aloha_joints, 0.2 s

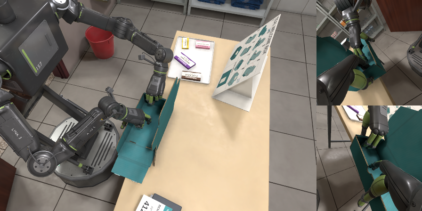R joints 42 26 -60 104 34 -74 27, 455 -31 822, -6 -6 -100, 82 57 -8, 96, tips 15 -13 123, 24 106 124, 7 107 125, -10 40 66, -21 39 60. L joints 47 30 -47 78 87 -77 -65, 494 108 841, 3 -8 -100, 7 99 -7, 7, tips 14 -36 123, 23 -58 124, 6 -58 122, -10 -43 54, -23 -42 51. Torso joints 428. Base. Camera 706 -498 1759, -16 53 -83, 96 29 0
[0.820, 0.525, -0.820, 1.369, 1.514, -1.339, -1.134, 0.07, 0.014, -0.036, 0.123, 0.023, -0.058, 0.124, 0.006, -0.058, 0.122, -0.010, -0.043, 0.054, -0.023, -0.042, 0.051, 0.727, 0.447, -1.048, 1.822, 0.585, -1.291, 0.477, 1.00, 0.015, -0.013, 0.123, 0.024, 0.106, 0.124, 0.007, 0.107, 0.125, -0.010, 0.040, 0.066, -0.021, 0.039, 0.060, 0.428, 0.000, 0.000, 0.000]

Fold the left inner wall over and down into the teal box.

[0.820, 0.520, -0.817, 1.330, 1.551, -1.348, -1.160, 0.11, 0.014, -0.033, 0.123, 0.023, -0.061, 0.124, 0.006, -0.061, 0.122, -0.011, -0.043, 0.056, -0.022, -0.042, 0.051, 0.720, 0.409, -1.060, 1.795, 0.554, -1.356, 0.547, 1.00, 0.015, -0.014, 0.123, 0.024, 0.107, 0.124, 0.008, 0.100, 0.128, -0.010, 0.040, 0.066, -0.021, 0.039, 0.060, 0.427, 0.000, 0.000, 0.000]
